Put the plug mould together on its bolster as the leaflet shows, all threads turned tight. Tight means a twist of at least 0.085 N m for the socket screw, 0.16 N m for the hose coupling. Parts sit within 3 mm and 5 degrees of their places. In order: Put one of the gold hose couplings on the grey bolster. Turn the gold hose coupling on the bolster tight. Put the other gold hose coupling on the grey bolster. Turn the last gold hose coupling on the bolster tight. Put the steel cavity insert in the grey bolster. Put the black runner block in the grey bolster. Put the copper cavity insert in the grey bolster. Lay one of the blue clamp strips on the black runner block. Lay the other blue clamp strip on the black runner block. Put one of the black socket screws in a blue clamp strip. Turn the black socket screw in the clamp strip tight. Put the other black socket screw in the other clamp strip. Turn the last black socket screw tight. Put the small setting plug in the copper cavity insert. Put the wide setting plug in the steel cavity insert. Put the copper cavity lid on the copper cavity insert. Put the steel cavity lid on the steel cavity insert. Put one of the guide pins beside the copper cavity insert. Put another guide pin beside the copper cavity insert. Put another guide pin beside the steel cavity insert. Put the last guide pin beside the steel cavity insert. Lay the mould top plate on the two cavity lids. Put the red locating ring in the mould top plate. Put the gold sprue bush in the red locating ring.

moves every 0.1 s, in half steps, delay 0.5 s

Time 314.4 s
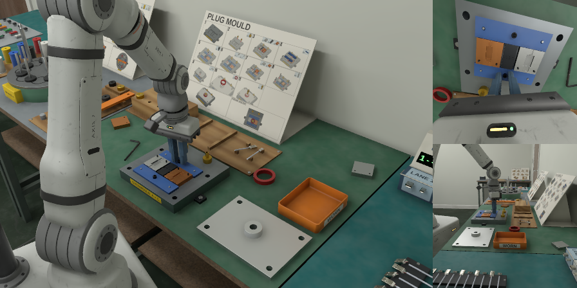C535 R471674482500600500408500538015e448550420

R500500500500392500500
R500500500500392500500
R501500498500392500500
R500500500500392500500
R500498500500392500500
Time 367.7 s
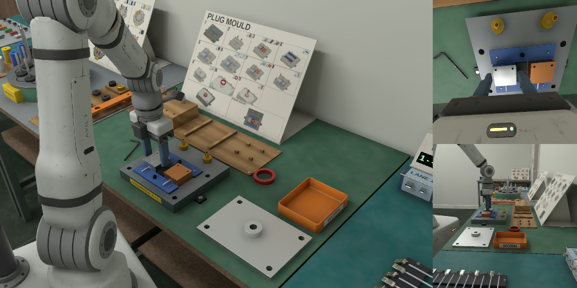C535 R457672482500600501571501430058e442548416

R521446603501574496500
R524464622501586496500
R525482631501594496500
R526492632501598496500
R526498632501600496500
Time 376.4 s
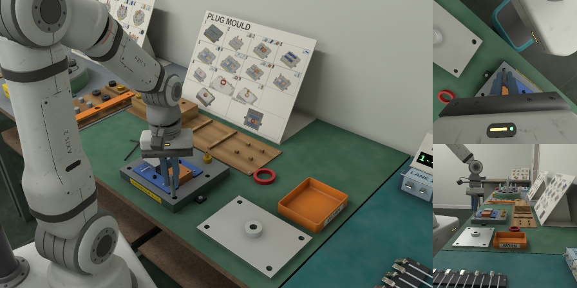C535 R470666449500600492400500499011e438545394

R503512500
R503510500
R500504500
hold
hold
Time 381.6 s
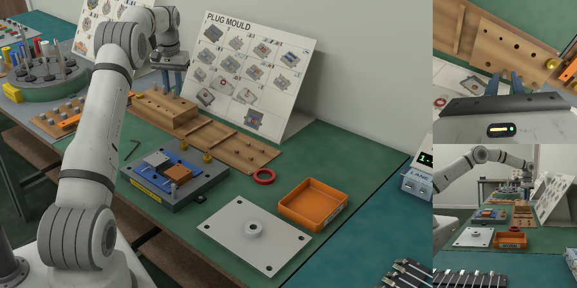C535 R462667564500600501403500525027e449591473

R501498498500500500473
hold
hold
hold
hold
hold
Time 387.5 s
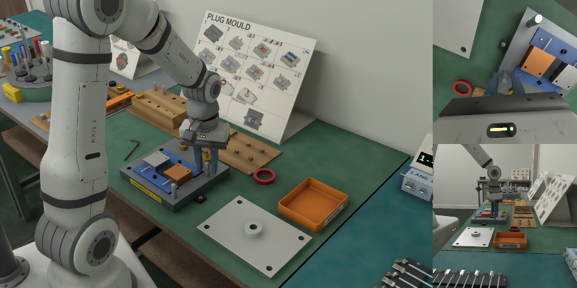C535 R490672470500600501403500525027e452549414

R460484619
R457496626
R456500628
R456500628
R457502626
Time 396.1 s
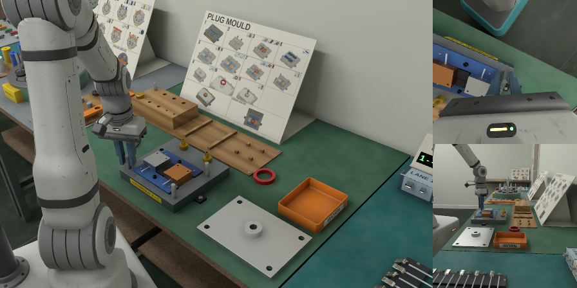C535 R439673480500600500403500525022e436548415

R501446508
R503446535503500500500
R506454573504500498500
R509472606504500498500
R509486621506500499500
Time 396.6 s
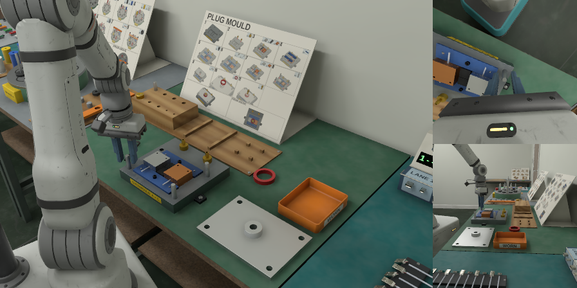C535 R439670480500600500403500525027e436547413

R511496625506500499500
R512500628507500498500
R510502630508500499500
R510500630508500499500
R512500628510500497500
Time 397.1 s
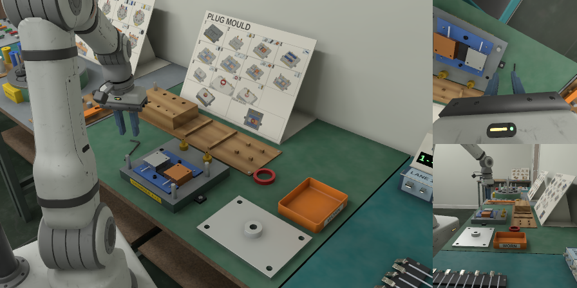C535 R440659497501600503403500525027e436548416

R512502628510500497500
R510500627508500499500
R512500628508500499500
R512502628507500498500
R510502624507500498500
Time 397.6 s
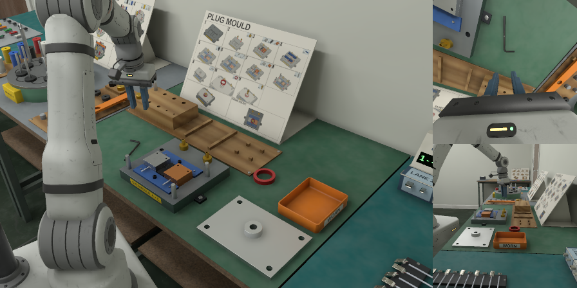C535 R442658530502600508403499525027e438558439

R508510610507500498500
R508520587
R506532558
R502544527503500500500
R501544506
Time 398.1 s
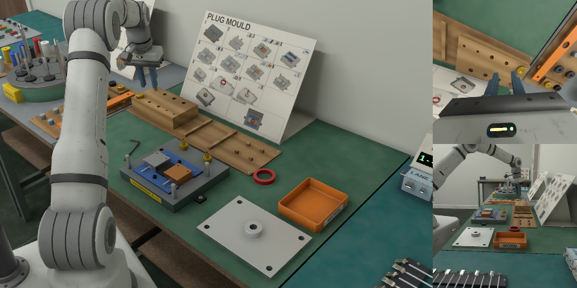C535 R444658563503599514403500525027e439576462

R500534500
R500522500
R500510500
hold
hold
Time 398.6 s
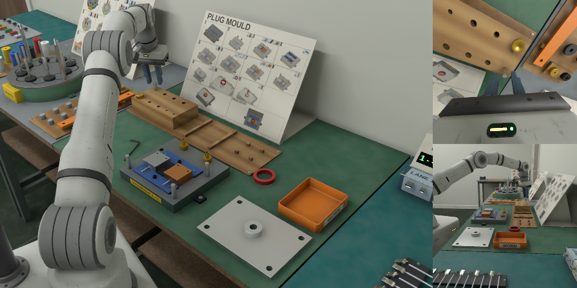C535 R445666579504599517403500525027e440597478

hold
R500500500500500500473
hold
hold
hold
hold
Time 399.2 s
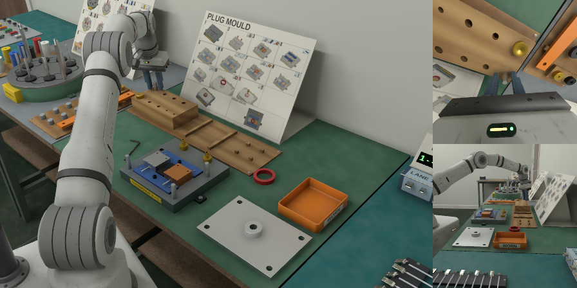C535 R446670579504598517403500525027e440597478

hold
R498492499
R500476500
R501460498
R501448496
R504450475
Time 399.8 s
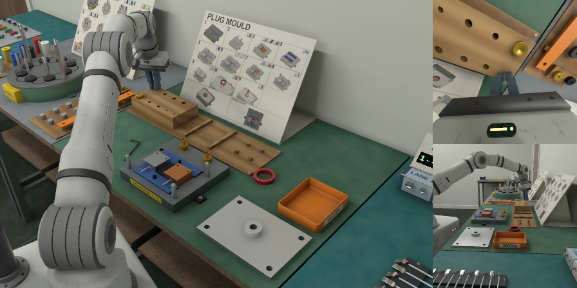C535 R446670580504598517403500525011e440597478

R510460439
R514476404
R516488385
R516498378
R516500378
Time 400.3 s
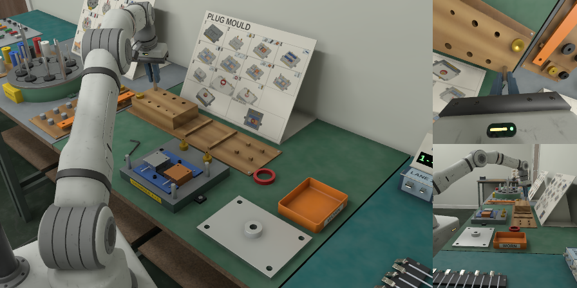C535 R446662579504598517403499525011e440595477

R518498377
R518498377
R518500377
R516500378
R518502380
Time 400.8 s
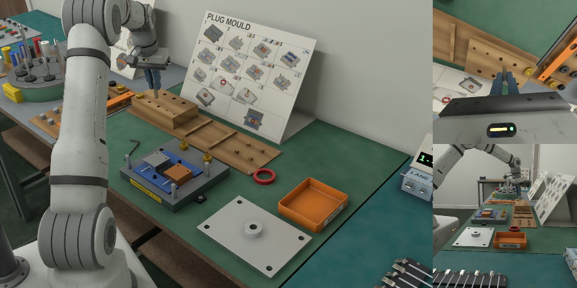C535 R450658553504598518403499525011e441571457

R517508384
R515518400
R510528422
R508534451
R503530477
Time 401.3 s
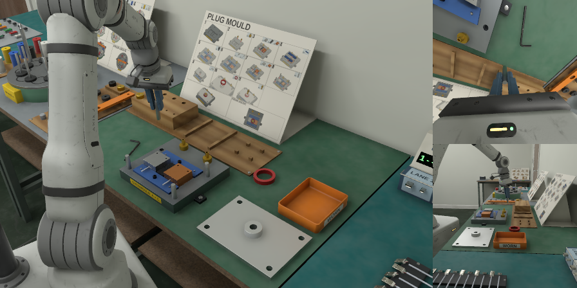C535 R455658518504598518403500525011e441553429

R501522493
hold
R500502500
hold
hold
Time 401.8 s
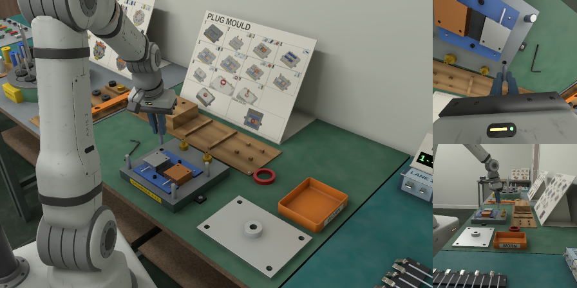C535 R458664500504598517403500526011e441549418

hold
R499504502
R497510500
R497512500
R498510499
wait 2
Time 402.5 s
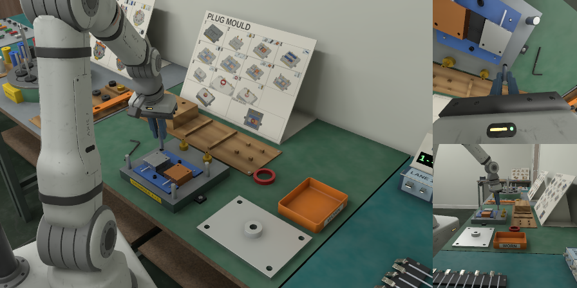C535 R458666500504598517403500525011e442549420

R500500500
hold
R500502500
R500508500
R500516500
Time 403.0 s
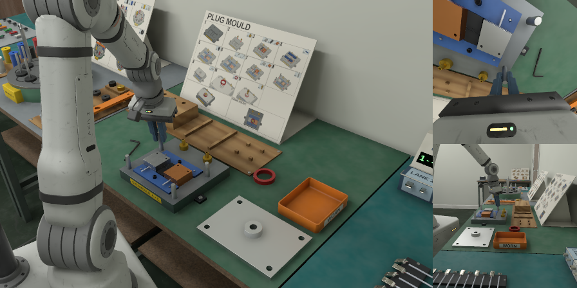C535 R458668500504598517403500525011e442550421

R500520500
R500518500
hold
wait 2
R500502500500500500540
R500502500500500500540
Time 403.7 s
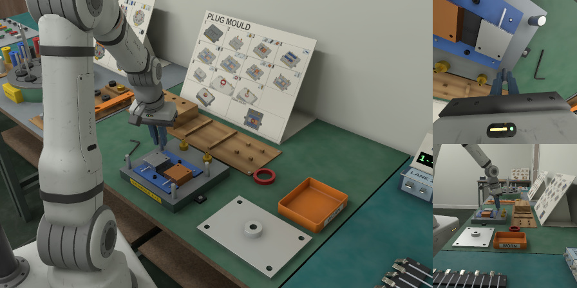C535 R458672500504598517403500526011e442551423

R500502500500500500540
R500500500500500500539
hold
hold
hold
hold
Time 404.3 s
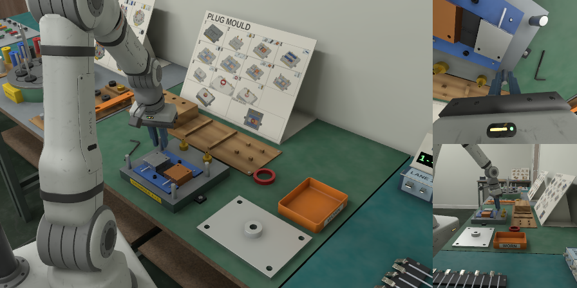C535 R458673500504598517403500526019e442551424

R500492500
R500478500
R502460497
R506448492499502502500
R522454472497506500500
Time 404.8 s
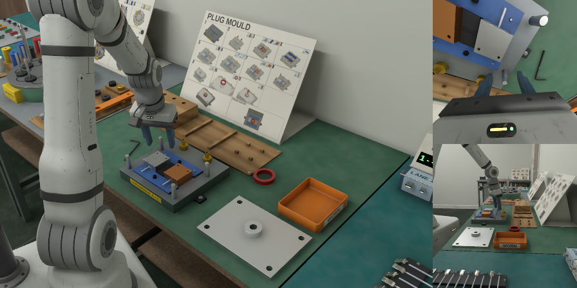C535 R458673500504598517403500526054e442551424

R544470440497510500500
R562486414496514502500
R570494400493516502500
R572500399493518502500
R573500397493520502500
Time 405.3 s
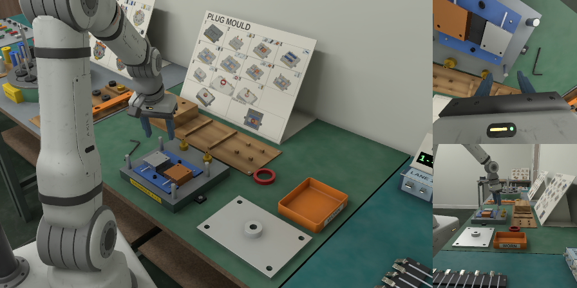C535 R459664499504598517404499526054e442549419

R573500397493522502500
R573500397493522502500
R573500397493522502500
R574500395493522502500
R573502397492522504500
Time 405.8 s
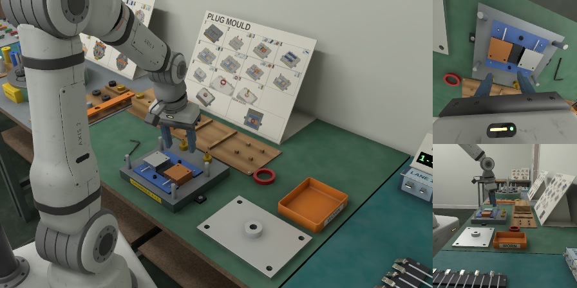C535 R475661476504599512408499539054e442546405

R573506397492520504500
R572512399493520502500
R568522403493518502500
R558534419493514502500
R544546440496512502500
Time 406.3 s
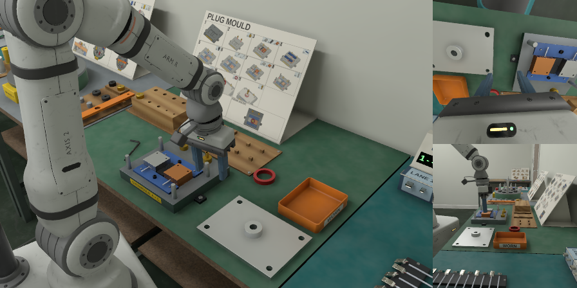C535 R495661450503600507417499556054e441545396

R528546464497508500500
R512538484
R504524495
R500512500
hold
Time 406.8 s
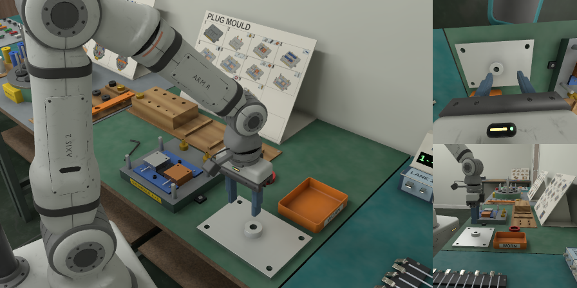C535 R511667426500600502427499568054e448545396

R500500500
hold
R502506501
R508520506
R508530506
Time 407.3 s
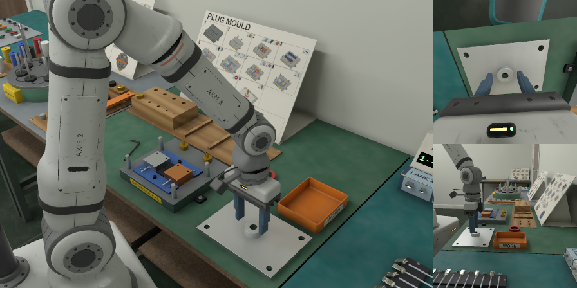C535 R514674423500600501429499570054e456547398

R505532504
R500524500
hold
R500502500
hold
hold
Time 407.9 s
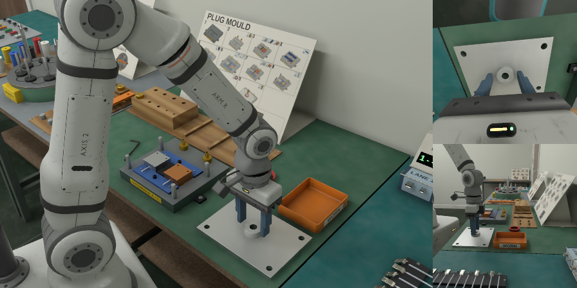C535 R515677424500600501429500570054e460548400

R500500500500500500460
R500500500500500500460
R500500500500500500460
R500498500500500500460
R500498500500500500460
R500498500500500500490
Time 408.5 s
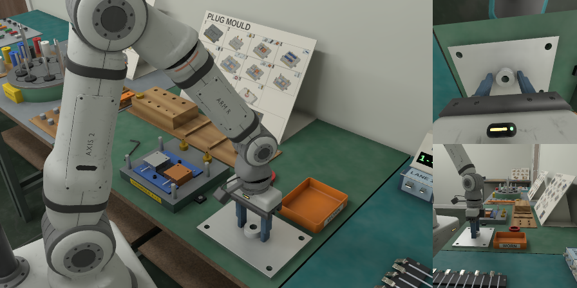C535 R515681424500600501429500570054e463549401

R500490500500500500490
R499474502500500500490
R494452508
R482430519
R466420534
R452428549
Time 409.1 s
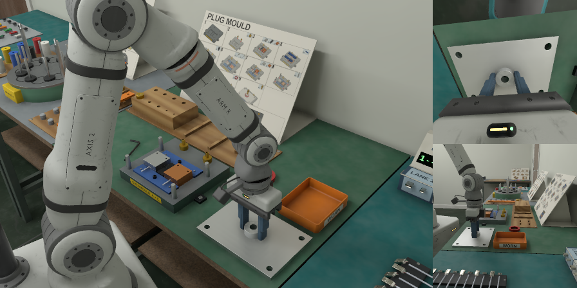C535 R515681424500600501429500570040e463549401

R442444558
R437458565
R434468568
R433476570
R433482570
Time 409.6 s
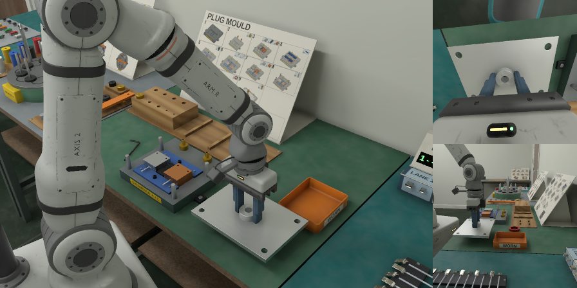C535 R511669428500600500429500570040e451546397

R433484570
R432486571501500498500
R429490571
R429494571
R430496570
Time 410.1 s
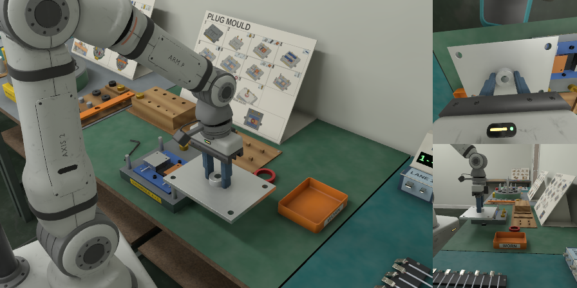C535 R495659444500600500429500570040e440545394

R436500566
R442508558
R458516544
R479520524
R494516508
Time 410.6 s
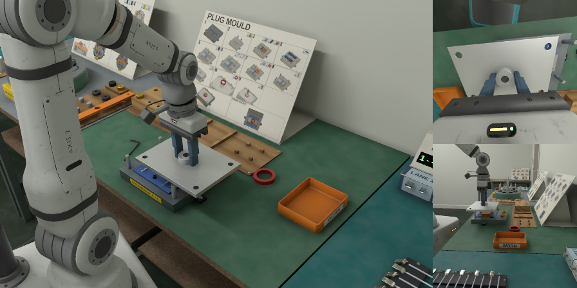C535 R477657462501600500429500570040e439545396

hold
hold
hold
R500502500
R498506499499500502500
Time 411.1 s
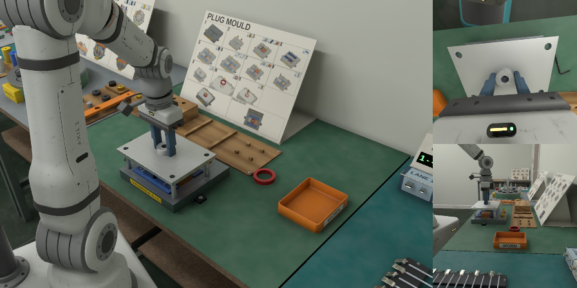C535 R464661474500600501429500570040e440546404

R498508499
R500504500
R500500500
hold
hold
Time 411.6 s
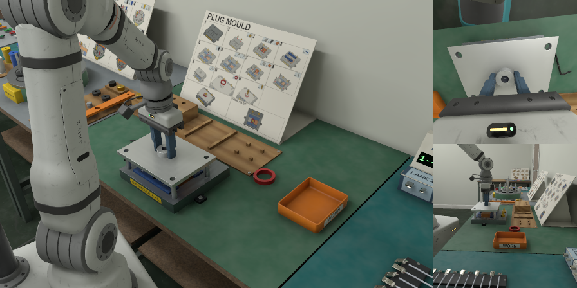C535 R464662475500600501429500570040e441546405

R498504499
R500512500
R500514500
R500510500
hold
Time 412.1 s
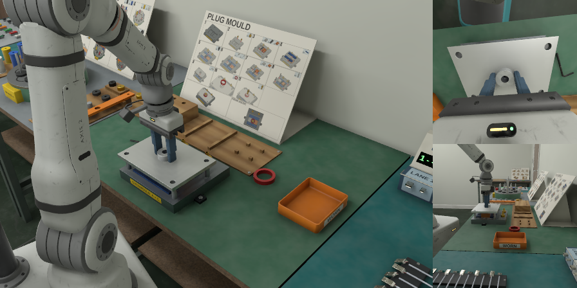C535 R464665475500600500429500570040e441546407

hold
hold
hold
R501500498500500500530
hold
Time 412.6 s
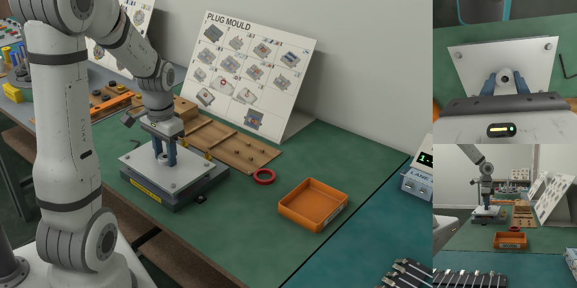C535 R464668475499600500429500570040e442547410

hold
hold
hold
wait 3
R500492500
R500476500
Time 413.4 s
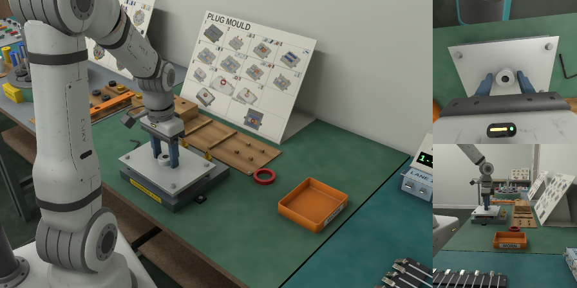C535 R464668475499600500429499570058e442547410

R510464500500496500500
R531462499500488500500
R565470498500476500500
R598486495500460500500
R619498494500448500500
